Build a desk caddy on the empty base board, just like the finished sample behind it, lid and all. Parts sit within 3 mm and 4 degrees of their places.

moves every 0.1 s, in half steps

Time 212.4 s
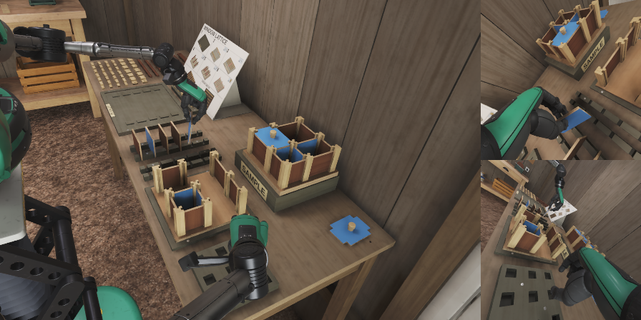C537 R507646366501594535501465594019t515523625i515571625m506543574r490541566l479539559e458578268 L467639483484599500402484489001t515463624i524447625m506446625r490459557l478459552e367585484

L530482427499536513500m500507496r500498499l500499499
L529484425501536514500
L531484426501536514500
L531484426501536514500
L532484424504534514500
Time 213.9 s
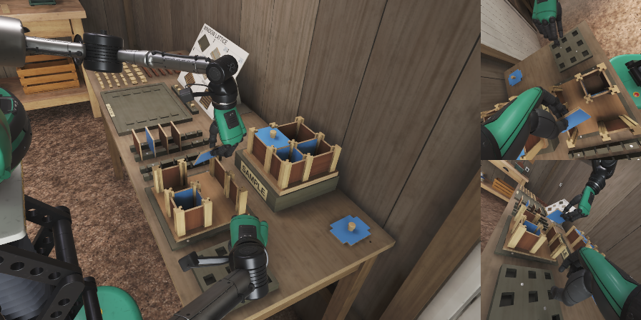C537 R507646366501594535501465594019t515523625i515571625m506543574r490541566l479539559e458578268 L490627425468585541443448564001t515463624i524447625m507446625r490457556l478458551e417577454

L523508435510532506500
L515522453509526505500e528486447
L509528473507520504500e516486468
L503524490e508490486
L499518497500504500500e501496498
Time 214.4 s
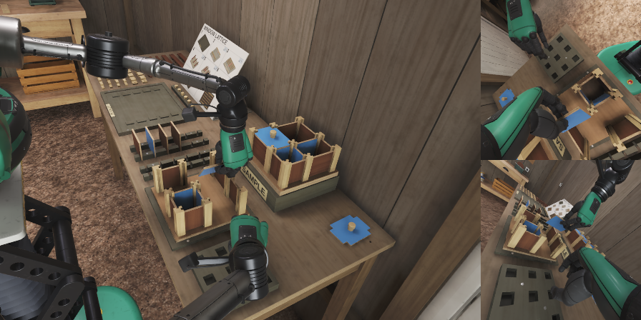C537 R507646365501594535501465594019t515523625i515571625m506543574r490541566l479539559e458579268 L494631415474580553460441570001t515463624i524447625m507446625r490457556l478458551e424574441

L499506502
hold
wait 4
L500500500
hold
Lt503486495
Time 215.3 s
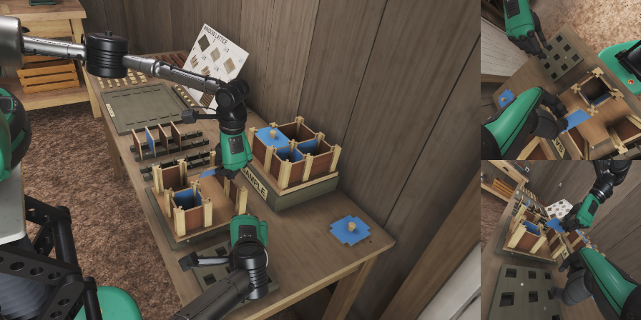C537 R507646366501594535501465594019t515523625i515571625m506543574r490541566l479539559e458578268 L494632415474581553460441570001t515463624i524447625m507446625r490457556l478458551e424573442

hold
hold
L499504497501496498500
L500508496502492497500
L499508497502494497500
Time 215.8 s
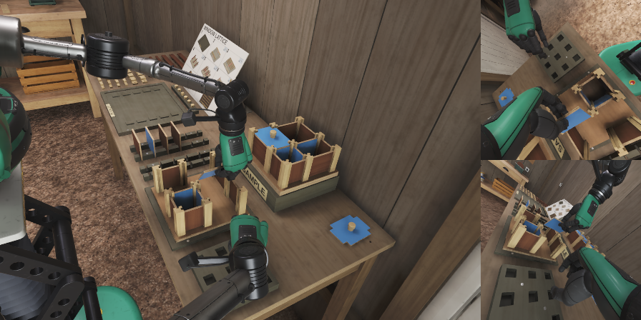C537 R507646366501594535501465594019t515523625i515571625m506543574r490541566l479539559e458578268 L494633415474581553457441569001t515463624i524447625m507446625r490457556l478458551e423574442

L498506499
L498506499501500498500
L497508498
L495506497501500498500
L495502497
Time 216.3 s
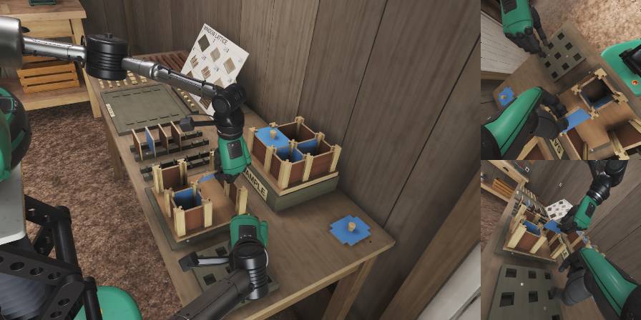C537 R507646365501594535501465594019t515523625i515571625m506543574r490541566l479539559e458578268 L493635414475581553456441568001t515463624i524447625m507446625r490457556l478458551e423575443

L498502499499500502500
L502504501497498505500
L504504500496498507500
L504502500497500505500
L502500501495502501500
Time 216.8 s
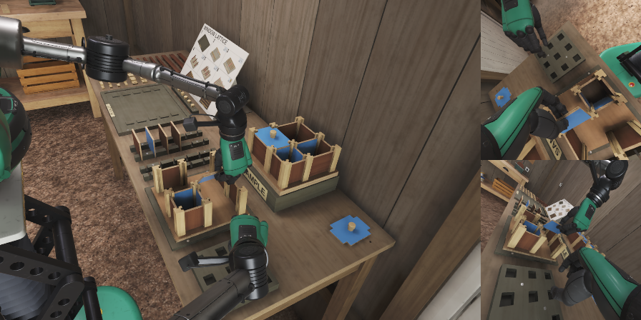C537 R507646366501594535501465594019t515523625i515571625m506543574r490541566l479539559e458578268 L494636414471581552457441569001t515463624i524447625m507446625r490457556l478458551e424575440

L500498504492502498500
L497494510488500493500
L495490513483500490500
L492488518474500485500
L488488521469500482500
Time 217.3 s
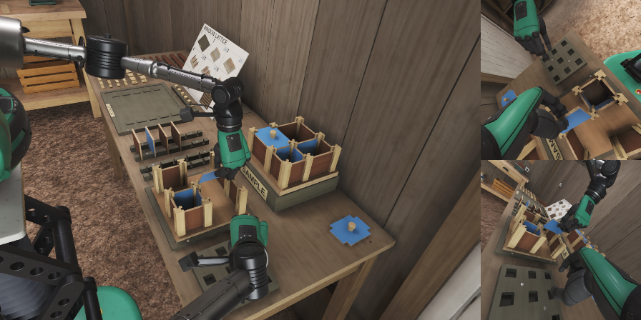C537 R507646365501594535501465594019t515523625i515571625m506543574r490541566l479539559e458578268 L493635416478589540455454576001t515463624i524447625m507446625r490457556l478458551e419577449

L486488524465500480500
L485490526465500480500
L484494528465500480500e441526558
L485498526466500483500
L487506523470500485500
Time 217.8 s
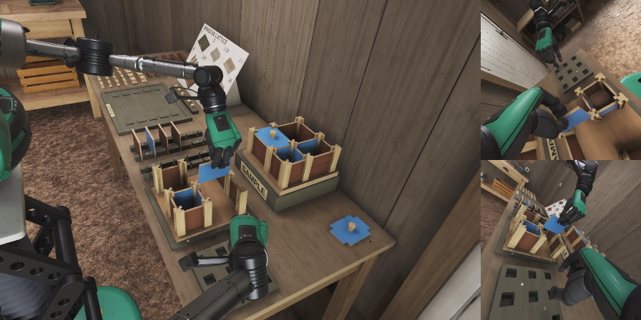C537 R507646366501594535501465594019t515523625i515571625m506543574r490541566l479539559e458578268 L490633422494599511449487585001t515463624i524447625m507446625r490457556l478458551e405585465

L490512517476498489500
L494510510488498493500
hold
hold
hold
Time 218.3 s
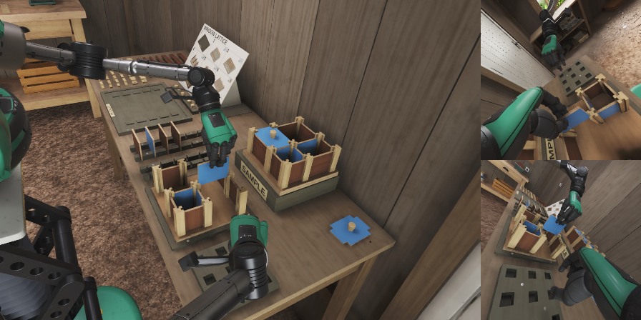C537 R507646366501594535501465594019t515523625i515571625m506543574r490541566l479539559e458578268 L489635423500600500448500586001t515463624i524447625m507446625r490457556l478458551e399589468

hold
hold
L498516499498504499500
L497534498498506499500
L497554498t501486495i498506498
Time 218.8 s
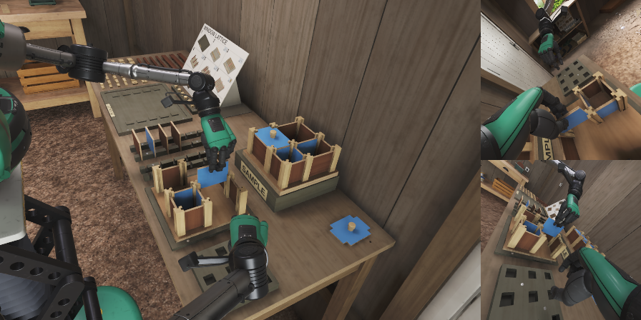C537 R507646366501594535501465594019t515523625i515571625m506543574r490541566l479539559e458578268 L489640423500600500451500587001t516463624i524447625m507446625r490457556l478458551e399590467

L501562498
L500562500
L500552500
L500536500
L500522500t501490497i499505498m499506497
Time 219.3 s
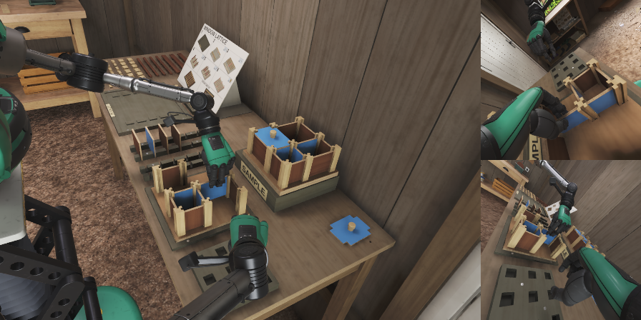C537 R507646366501594535501465594019t515523625i515571625m506543574r490541566l479539559e458578268 L489653423500600500451500587001t515463624i524446626m507446625r490457556l478458551e399595464

Lt500497499i500502499m500502499
Lt500501500i500499500m500499500
L500500500t500501500i500498500
Lt500501500i500498500m500498500
Lt500502500i500497500m500497500
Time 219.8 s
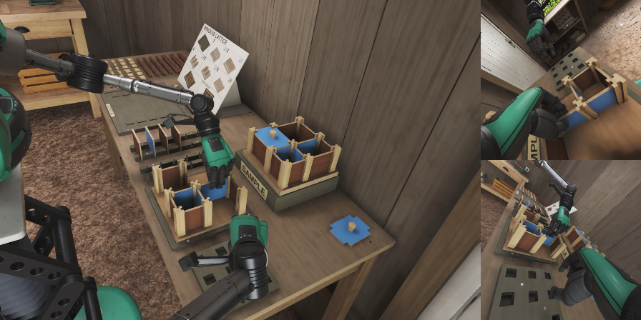C537 R507646366501594535501465594019t515523625i515571625m506543574r490541566l479539559e458578268 L489654423500600500451500587006t515465624i524444626m507444625r490457556l478458551e399596463

Lt500506500i500493500m500493500r500501501l500501501
Li499492500m500493500r500501502l500500503
Lt500503500i499495500r500502506l500501504
Lr500501504l501502506
Lr500501506
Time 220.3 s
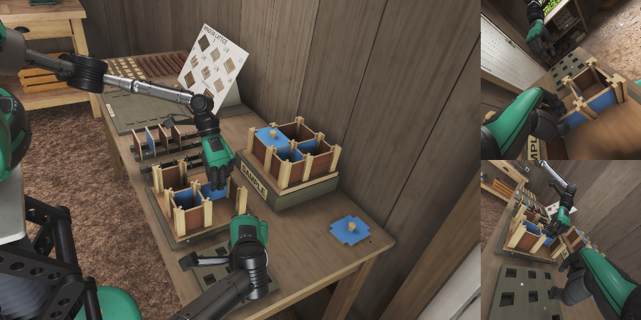C537 R507646366501594535501465594019t515523625i515571625m506543574r490541566l479539559e458578268 L489654423500600500451500587018t515470624i523437626m507437625r490459561l478460556e399596463

L500492500r500501505l500500502
L500480500l500500502
L499462502r500500502
L495450504500498500500m499500500l501501502
L485460522500486500500e475482532
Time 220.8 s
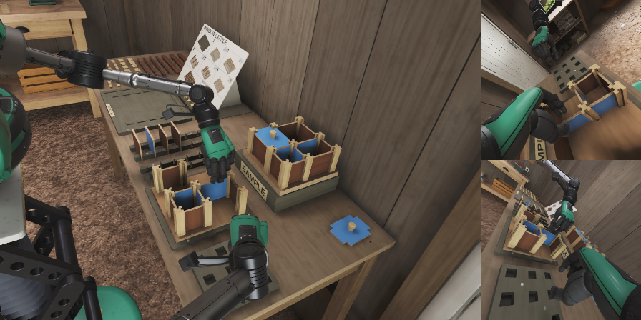C537 R507646365501594535501465594019t515523625i515571625m506543574r490541566l479539559e458578268 L488646424501600500450500586018t515470624i523437626m506437625r490460566l478461559e398594465

L475480543500472500500
L469496558500464500500
L465502561500462500500
L465502561499462502500
L465504561499462502500
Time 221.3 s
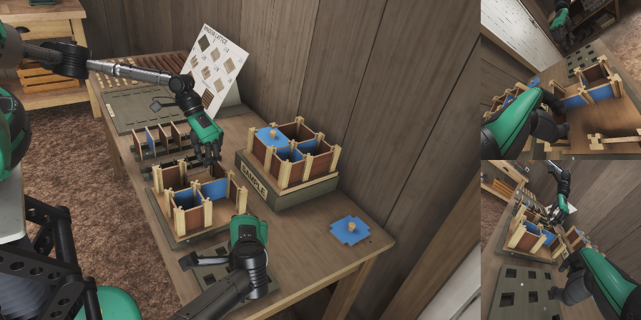C537 R507646366501594535501465594019t515523625i515571625m506543574r490541566l479539559e458578268 L480645439500600500425500566018t515470624i523437626m506437625r490460566l479461560e384592476

L465504561500462500500
L466504559500462500500
L468502560500462500500
L467504562500464500500
L465504561500464500500
